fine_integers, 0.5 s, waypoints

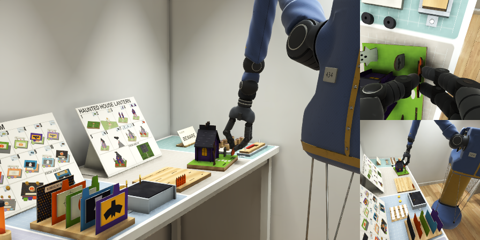R -4 -837 61, 14 -15 -98, -69 69 -21, 0, tips 0 -11 176, 15 11 178, -15 9 178. Base. Camera 1143 1126 551, -41 -90 -17, -91 41 0
-351,-83684,6097,-11642,28227,-3035,0,0,-1133,17626,1517,1052,17762,-1517,894,17823,0,0,0

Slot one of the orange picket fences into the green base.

-316,-83802,5732,-12150,28032,-3099,0,0,-361,17290,1517,496,17594,-1517,224,17548,7,3,5
